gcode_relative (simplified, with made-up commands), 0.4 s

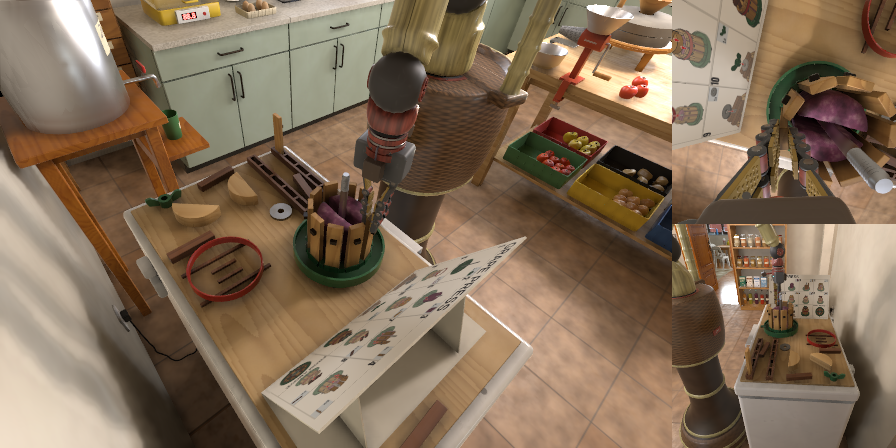R 428 324 173, 0 1 -100, 52 -86 -1, 11. Base. Camera 746 709 674, -35 -58 -73, -88 46 6

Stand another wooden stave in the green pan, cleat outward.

G91 G1 X0.3 Y0.1 Z-0.2 A0.0 B0.0 C0.0 S26.2
